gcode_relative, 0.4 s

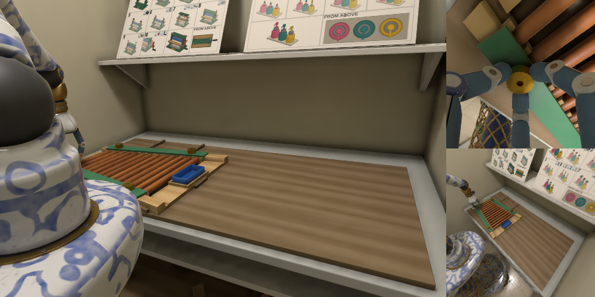R 377 382 858, 0 1 -100, 30 -95 -1, 22, tips 0 -19 146, 16 9 146, -17 10 146. Base. Camera -131 -392 1147, 84 43 -32, 44 -90 -5

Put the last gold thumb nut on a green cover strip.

G91 G1 X0.2 Y-0.5 Z0.0 A0.0 B-0.1 C-13.9 S27.4
M100 (thumb) 0.0 -5.7 1.2
M100 (index) 4.5 2.4 1.0
M100 (middle) -3.7 2.1 1.2
